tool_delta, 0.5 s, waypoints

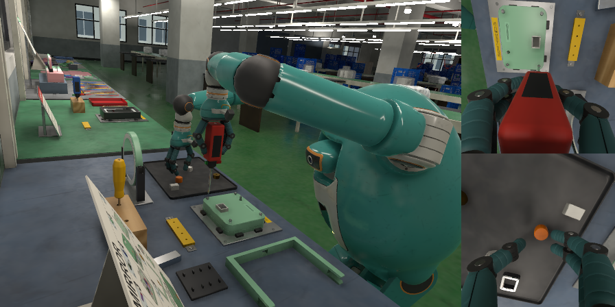R -145 429 1070, -1 100 1, -61 0 -79, 36, tips 0 -27 146, 12 27 147, -12 26 147. L -27 277 868, 0 100 0, -87 0 -50, 36, tips 0 26 145, 12 -27 146, -12 -27 146. Base. Camera 483, 3 31 95, 100 -9 0

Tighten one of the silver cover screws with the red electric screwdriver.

R500500500500500500499t500500500i500500500m500500500 L498500510500500500485t500472489i500520493m500521493
